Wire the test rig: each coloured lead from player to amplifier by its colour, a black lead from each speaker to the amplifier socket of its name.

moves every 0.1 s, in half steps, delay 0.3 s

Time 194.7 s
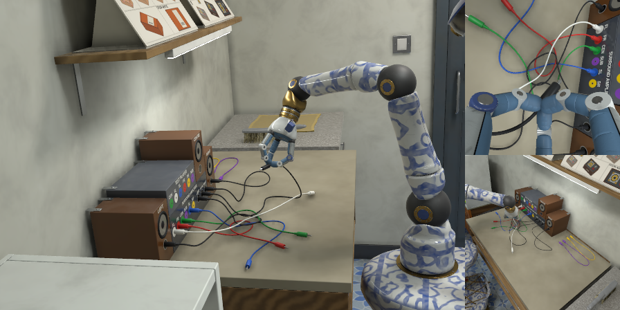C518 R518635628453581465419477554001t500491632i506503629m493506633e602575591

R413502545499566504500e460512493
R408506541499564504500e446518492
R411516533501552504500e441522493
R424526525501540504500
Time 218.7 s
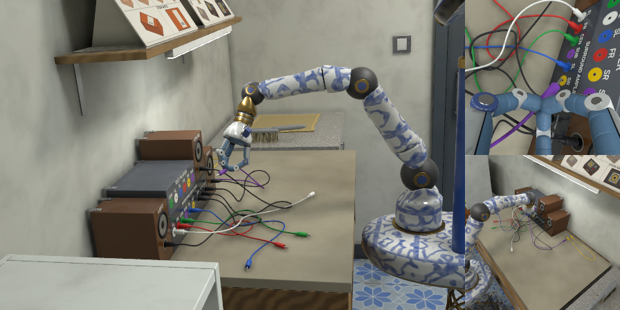C518 R487639632458582462412474540001t500491633i505503630m492506633e593583645

R485532425494566504500i490494492
R472534425496564507500
R457538433495562509500
R446544453497556508500
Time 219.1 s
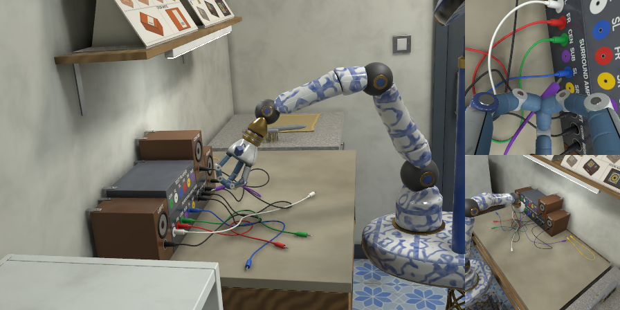C518 R485647616443580482442476578001t500491633i505503631m492506634e600580633

R447548476498544506500
R462540494501524504500
R478530501
R491514503t500509493i492495494m512491490
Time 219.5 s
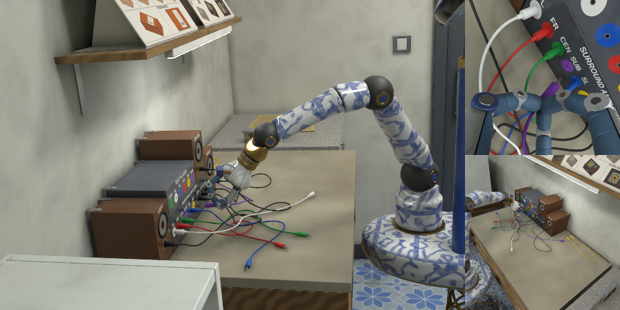C518 R476655604437577507483478596001t500491633i505503631m492506634e594587613

R497504503499500502500t500508494i494496495m510492491
hold
hold
hold
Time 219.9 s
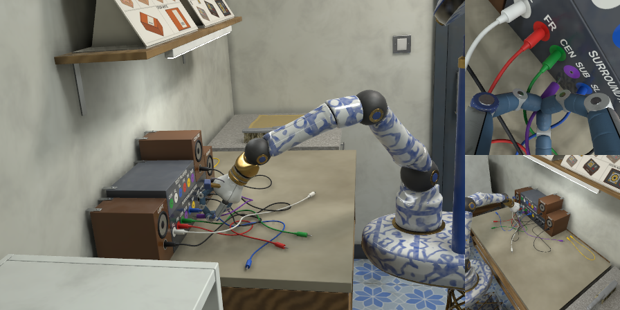C518 R471662603437576514494477597001t500491633i505503631m492506634e588593607

hold
R494496506501500503500
R485496512501500504500
R483498513
R484500511
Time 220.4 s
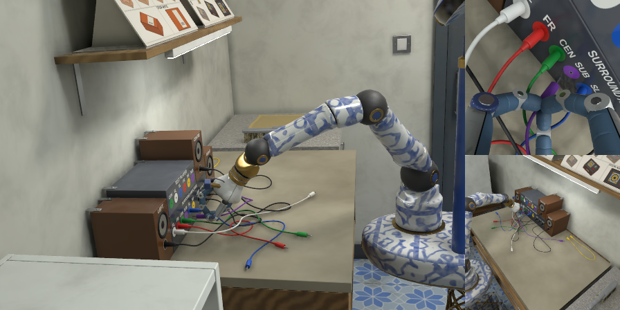C518 R471661604436576513494478597001t500491633i505503631m492506634e588593607

R489502509
R492506506
R494506504
R494504504
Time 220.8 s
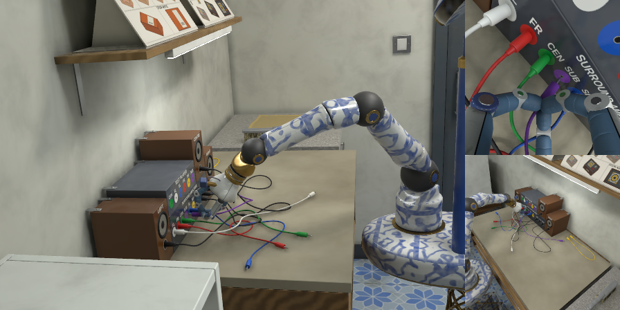C518 R467661606435575514494477597001t500491633i505503631m492506634e586594608

R494502504
R495502503
R493500502
R491498501t500509494i492495495m511492491
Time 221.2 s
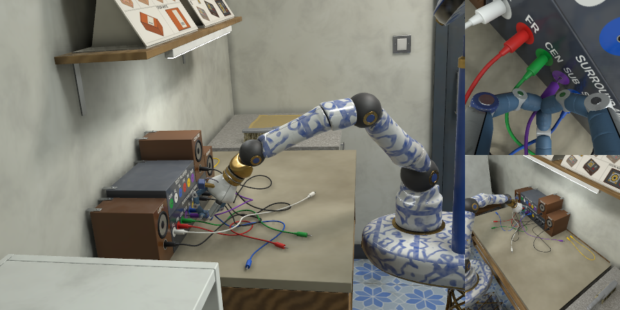C518 R466662607435575513494477597001t500491633i505503631m492506634e585595608

Rt500510493i491495494m513491490
R496498501501500503500t500511492i490494492m514491488
hold
hold
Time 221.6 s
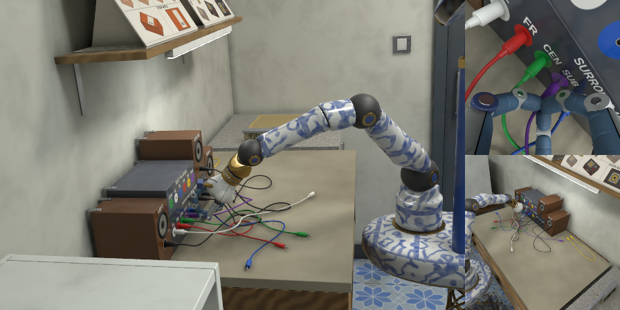C518 R465662607435575513494477597001t500491633i505503631m492506634e584596609

R493502502t500514490i487492489m517489485
R491502503t500520482i480488478m525484473
R488502504t500524477i475485470m529482464
R486504504t500525476m529482463
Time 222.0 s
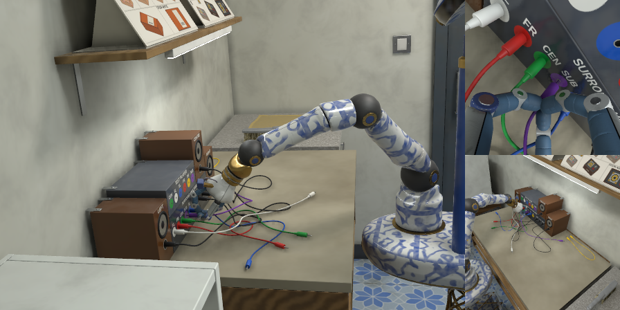C518 R465662607434574514494477597000t500491634i505503631m492506634e584596608

R484504505
R480504508500500500500
R478502509
R475504511
